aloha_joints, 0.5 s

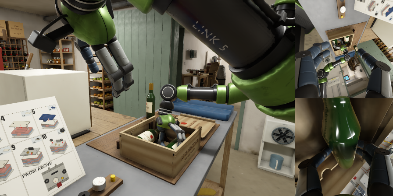R joints 13 2 84 18 -80 -149, 444 -189 57, -30 67 -68, -65 38 66, 58, tips 0 -39 145, 12 37 147, -12 37 147. L joints 8 24 101 60 -85 161, 615 116 371, -3 -60 -80, 76 -53 38, 70, tips 0 44 145, 12 -43 147, -12 -43 147. Torso joints 805. Base. Camera 509 452 408, 7 -97 -23, -100 -7 2
[0.139, 0.415, 1.762, 1.042, -1.491, 2.807, 0.55, 0.000, 0.044, 0.145, 0.012, -0.043, 0.147, -0.012, -0.043, 0.147, 0.231, 0.041, 1.474, 0.312, -1.391, -2.596, 0.46, 0.000, -0.039, 0.145, 0.012, 0.037, 0.147, -0.012, 0.037, 0.147, 0.805, 0.000, 0.000, 0.000]

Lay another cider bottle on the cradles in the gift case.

[0.139, 0.416, 1.762, 1.042, -1.491, 2.807, 0.56, 0.000, 0.043, 0.146, 0.012, -0.044, 0.147, -0.012, -0.044, 0.147, 0.238, 0.066, 1.484, 0.311, -1.426, -2.592, 0.50, 0.000, -0.041, 0.145, 0.012, 0.039, 0.147, -0.012, 0.039, 0.147, 0.805, 0.000, 0.000, 0.000]
